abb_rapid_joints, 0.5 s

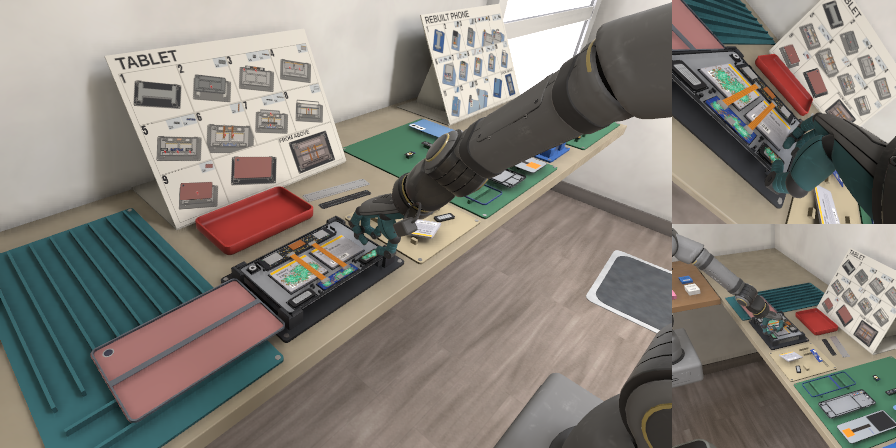R joints 2 7 -14 128 50 14 -61, 464 -69 887, 0 0 -100, 100 0 0, 11, tips 15 23 91, 14 56 91, 5 36 62. Torso joints 492. Base. Camera 127 355 1303, 58 -58 -57, -69 -72 4
MoveAbsJ [1.6,6.7,-14.1,128.2,49.8,13.8,-60.5], vmax, fine, tool0;
g_MoveTo 10.6;
Set_thumb [14.5,22.8,90.5];
Set_index [14.4,55.9,91.1];
Set_middle [5.0,36.3,62.3];
Set_torso [491.8];
Set_base [0.0,0.0,0.0];

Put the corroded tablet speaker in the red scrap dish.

MoveAbsJ [3.9,8.5,-11.6,128.6,56.7,12.6,-67.4], vmax, fine, tool0;
g_MoveTo 11.1;
Set_thumb [14.7,22.0,90.2];
Set_index [14.9,56.2,90.9];
Set_middle [5.1,36.4,62.8];
Set_base [0.0,-0.1,0.0];
